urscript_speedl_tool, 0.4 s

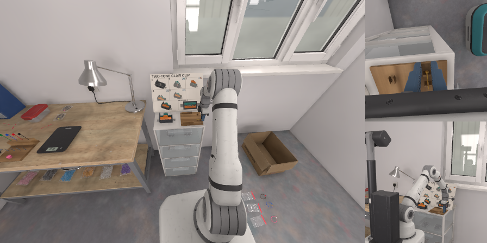R 154 639 682, 0 100 -1, 7 -1 -100, 16. Camera 1551, 0 70 71, 100 0 0

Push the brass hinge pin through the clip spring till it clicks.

speedl(in_tool([0.000, 0.000, 0.000, 0.00, 0.00, 0.00]), a=5)
rq_move(225)
